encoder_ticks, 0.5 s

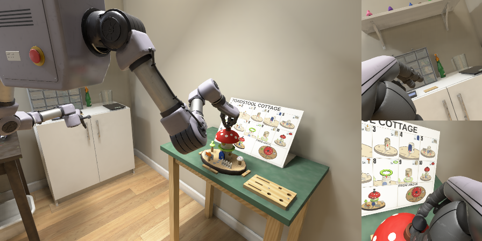R joints -3 33 111 -3 -89 87, 446 -504 203, 23 4 -97, 26 -97 2, 4, tips 15 34 124, 22 61 125, 5 45 63, -12 42 56, -28 40 51. L joints -10 24 100 127 44 -80, 500 453 108, 65 29 -70, -40 -66 -64, 96, tips 15 12 123, 26 -105 124, 5 -106 125, -16 -106 122, -40 -102 103. Torso joints 640. Base. Camera -464 -554 528, 90 29 -33, 31 -95 1
2018,2426,3315,2017,1034,3033,4,15,34,124,22,61,125,5,45,63,-12,42,56,-28,40,51,1936,2318,3183,3494,2552,1132,96,15,12,123,26,-105,124,5,-106,125,-16,-106,122,-40,-102,103,640,0,0,2048

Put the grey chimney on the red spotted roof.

2015,2428,3318,2019,1034,3035,13,15,27,124,23,66,125,5,44,73,-12,40,65,-27,38,59,1935,2318,3183,3494,2552,1132,96,15,12,123,26,-105,124,5,-106,125,-16,-106,122,-40,-102,103,640,0,0,2048
